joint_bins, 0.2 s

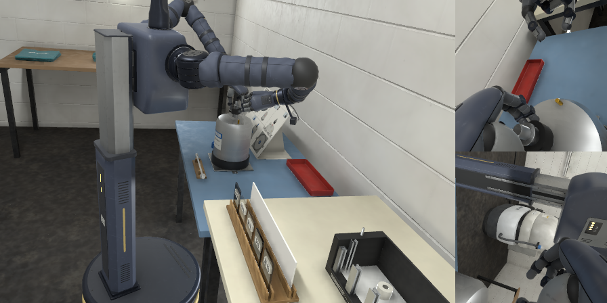R joints 102 50 -123 100 -15 73 -1, 400 -107 1043, 3 87 -50, -100 4 0, 15, tips 15 25 124, 16 68 125, 6 43 75, -10 40 66, -21 39 59. L joints 121 26 -140 117 77 -13 33, 457 38 994, 0 1 -100, -44 90 0, 34, tips 14 -21 124, 24 -70 126, 6 -70 125, -10 -43 56, -22 -42 51. Torso joints 750. Base. Camera -511 -1206 1502, 55 72 -42, 82 -56 10

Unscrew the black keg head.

128 129 128 129 128 128 128 41 128 128 128 128 128 128 128 128 128 128 128 128 128 128 128 110 142 154 138 82 88 186 51 128 126 127 128 129 127 128 128 128 128 128 128 128 128 128 128 128 128 128
